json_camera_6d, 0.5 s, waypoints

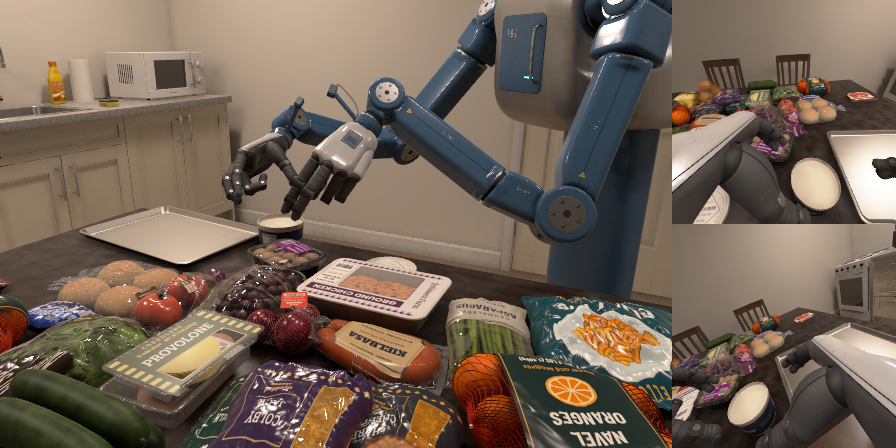R -162 -78 1273, 30 79 -53, -93 12 -35, 126, tips 22 -8 177, 34 140 178, 9 140 178, -14 57 94, -30 56 85. L -67 -51 1145, -49 77 40, 29 -29 91, 116, tips 22 2 177, 33 -135 178, 9 -135 178, -14 -57 94, -30 -56 84. Camera 1195, 0 -95 -31
{"right": {"position": [-0.162, -0.078, 1.273], "rotation": [0.213, -0.602, -0.770, -0.930, 0.117, -0.349], "gripper": 0.126, "thumb": [0.022, -0.008, 0.177], "index": [0.034, 0.140, 0.178], "middle": [0.009, 0.140, 0.178], "ring": [-0.014, 0.057, 0.094], "little": [-0.030, 0.056, 0.085]}, "left": {"position": [-0.067, -0.051, 1.145], "rotation": [-0.822, -0.564, 0.080, 0.286, -0.287, 0.914], "gripper": 0.116, "thumb": [0.022, 0.002, 0.177], "index": [0.033, -0.135, 0.178], "middle": [0.009, -0.135, 0.178], "ring": [-0.014, -0.057, 0.094], "little": [-0.030, -0.056, 0.084]}}

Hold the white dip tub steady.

{"right": {"position": [-0.153, -0.056, 1.259], "rotation": [0.213, -0.600, -0.771, -0.930, 0.117, -0.348], "gripper": 0.126, "thumb": [0.022, -0.008, 0.177], "index": [0.034, 0.140, 0.178], "middle": [0.009, 0.140, 0.178], "ring": [-0.014, 0.057, 0.094], "little": [-0.030, 0.056, 0.085]}, "left": {"position": [0.067, -0.031, 1.087], "rotation": [-0.857, -0.453, -0.245, -0.114, -0.297, 0.948], "gripper": 0.115, "thumb": [0.022, 0.003, 0.177], "index": [0.033, -0.135, 0.178], "middle": [0.009, -0.135, 0.178], "ring": [-0.014, -0.056, 0.093], "little": [-0.030, -0.056, 0.084]}}
